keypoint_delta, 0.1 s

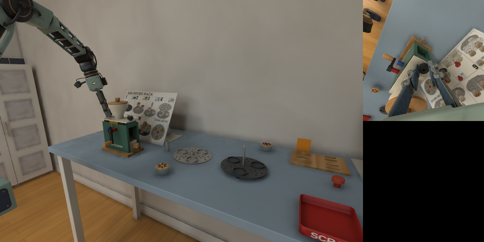R -377 181 931, 24 97 9, -30 -1 95, 25. Base. Camera 373, -1 25 97, 100 2 0

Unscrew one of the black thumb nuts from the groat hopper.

R499499504501500482504500503 B500500500
